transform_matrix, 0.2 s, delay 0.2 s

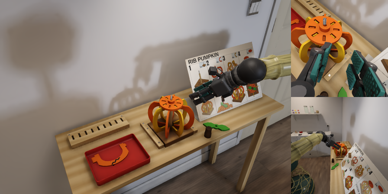R 716 -135 196, 66 32 -67, 43 -90 -1, 42. Camera 195 457 730, 69 -44 -58, -56 -83 -3
matrix: 0.613 0.427 0.665 0.716 0.283 -0.904 0.320 -0.135 0.738 -0.008 -0.675 0.196; gripper: 0.042

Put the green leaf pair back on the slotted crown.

matrix: 0.572 0.530 0.626 0.676 0.351 -0.848 0.398 -0.205 0.741 -0.008 -0.671 0.133
